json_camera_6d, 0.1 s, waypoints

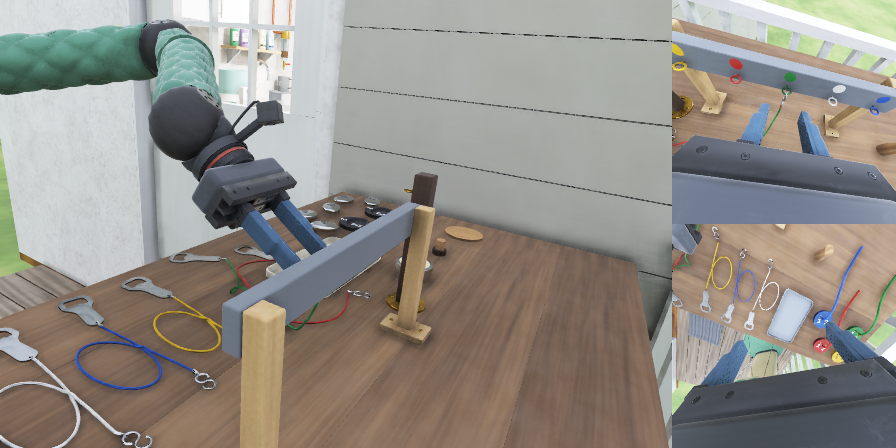R -271 -122 256, -9 94 34, 12 35 -93, 110. L -38 31 480, 67 72 -20, -51 24 -83, 41. Camera 348, 9 -94 -33
{"right": {"position": [-0.271, -0.122, 0.256], "rotation": [0.988, 0.044, 0.149, 0.125, 0.346, -0.930], "gripper": 0.110}, "left": {"position": [-0.038, 0.031, 0.480], "rotation": [0.546, -0.651, -0.527, -0.508, 0.242, -0.826], "gripper": 0.041}}

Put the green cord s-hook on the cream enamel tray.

{"right": {"position": [-0.271, -0.122, 0.256], "rotation": [0.988, 0.044, 0.149, 0.125, 0.345, -0.930], "gripper": 0.110}, "left": {"position": [-0.029, 0.038, 0.479], "rotation": [0.545, -0.652, -0.527, -0.508, 0.243, -0.827], "gripper": 0.017}}
